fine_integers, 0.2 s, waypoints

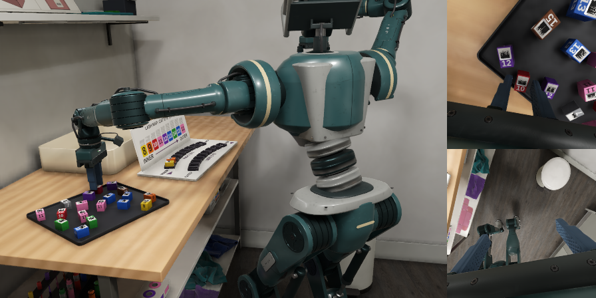R 416 -296 1136, 0 0 -100, 0 -100 0, 110. L 349 596 855, 0 -1 -100, -82 57 0, 31. Base. Camera -886 775 1314, 85 -43 -29, -46 -89 -4
41583,-29613,113573,31415,5,5,11000,34857,59619,85529,14484,-27836,93,3135,0,0,0

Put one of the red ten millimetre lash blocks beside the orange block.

41596,-29613,113568,31415,5,5,11000,34855,59640,85062,14493,-27840,95,3135,2,-3,-1
